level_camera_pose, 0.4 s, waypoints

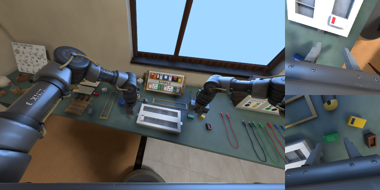R 361 645 393, -1 100 0, 95 1 -31, 60. L -66 620 386, 0 100 0, -17 0 -99, 60. Base. Head 0 48. Camera 704, 0 74 67, 100 0 0
R590661348499600500595501469060 L483655346500600500483500401060 B500500500 E500500

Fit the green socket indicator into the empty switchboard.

R589661350499600500595501470060 L442655354500600500500500400060
